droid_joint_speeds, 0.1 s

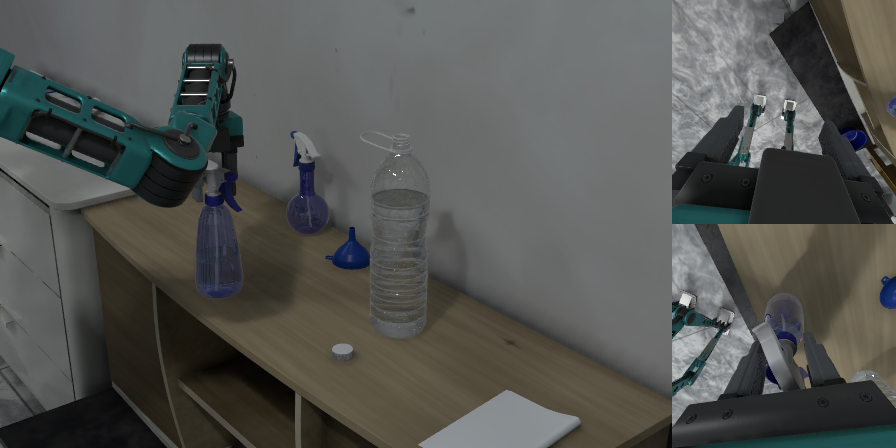R joints 27 54 -14 89 57 -106 152, 435 -448 183, 0 0 -100, 59 -81 0, 46. L joints 92 8 -82 78 -90 99 -110, 473 -16 326, 0 0 -100, 0 -100 0, 94. Torso joints 169. Camera -956 -847 724, 91 13 -39, 14 -99 -1

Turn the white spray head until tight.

[0.52, 0.34, -0.37, 0.07, 0.47, -0.19, 0.21, 0.51, 0.02, -0.01, 0.01, -0.02, 0.02, 0.02, -0.01, 0.00, -0.013]
